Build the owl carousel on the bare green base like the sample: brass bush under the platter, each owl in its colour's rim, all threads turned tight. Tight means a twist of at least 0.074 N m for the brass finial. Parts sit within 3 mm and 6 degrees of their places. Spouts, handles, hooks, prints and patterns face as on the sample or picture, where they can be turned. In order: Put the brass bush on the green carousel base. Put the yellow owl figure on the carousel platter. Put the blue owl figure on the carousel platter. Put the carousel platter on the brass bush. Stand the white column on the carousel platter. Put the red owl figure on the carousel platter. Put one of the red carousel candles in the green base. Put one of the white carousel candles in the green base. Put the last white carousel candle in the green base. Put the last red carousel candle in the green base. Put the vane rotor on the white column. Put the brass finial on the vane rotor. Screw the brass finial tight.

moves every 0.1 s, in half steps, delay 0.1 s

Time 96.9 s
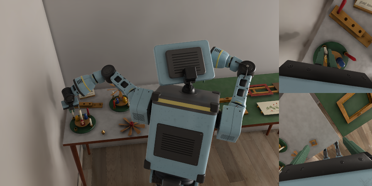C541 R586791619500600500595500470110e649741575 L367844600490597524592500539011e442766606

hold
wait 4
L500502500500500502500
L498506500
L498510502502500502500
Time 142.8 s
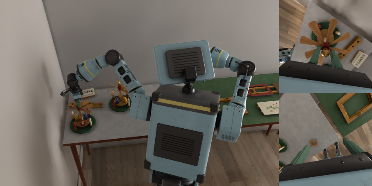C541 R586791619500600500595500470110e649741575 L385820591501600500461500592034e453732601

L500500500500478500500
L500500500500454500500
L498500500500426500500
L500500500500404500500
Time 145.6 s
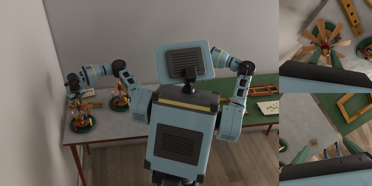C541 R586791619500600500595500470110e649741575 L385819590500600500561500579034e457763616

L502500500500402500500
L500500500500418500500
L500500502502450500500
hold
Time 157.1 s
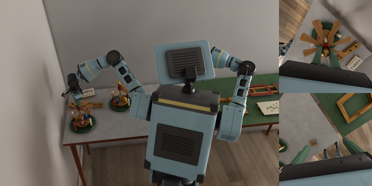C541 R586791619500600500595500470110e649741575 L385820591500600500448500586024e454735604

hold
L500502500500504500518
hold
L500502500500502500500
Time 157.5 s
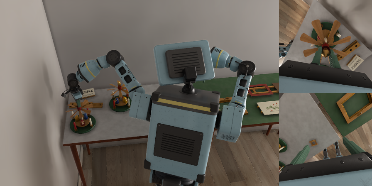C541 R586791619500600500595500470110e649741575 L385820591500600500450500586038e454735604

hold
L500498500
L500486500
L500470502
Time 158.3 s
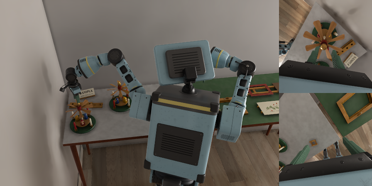C541 R586791619500600500595500470110e649741575 L382806594500600500441500581042e456733604

L455476547500454498500
L457502545500456500500
L472516532502470500500
L487516516502484500500
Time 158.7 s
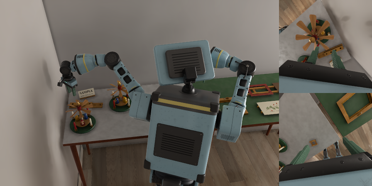C541 R586791619500600500595500470110e649741575 L374804603501600500420501560042e450739603

hold
L498502502
hold
L500502500
hold
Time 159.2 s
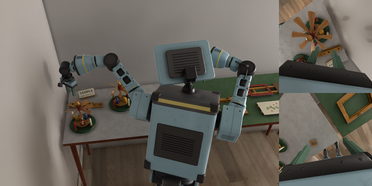C541 R586791619500600500595500470110e649741575 L373805603501600500418500557042e449740603

hold
hold
hold
hold
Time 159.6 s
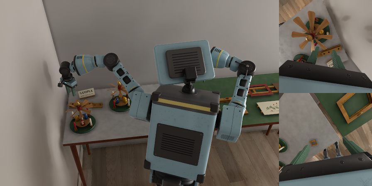C541 R586791619500600500595500470110e649741575 L373805603500600500418500557042e449740603

hold
hold
hold
hold
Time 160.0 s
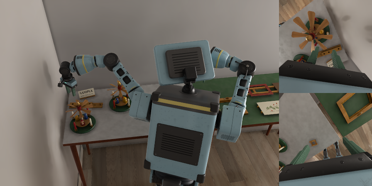C541 R586791619500600500595500470110e649741575 L373805603500600500418500557042e449740603

done
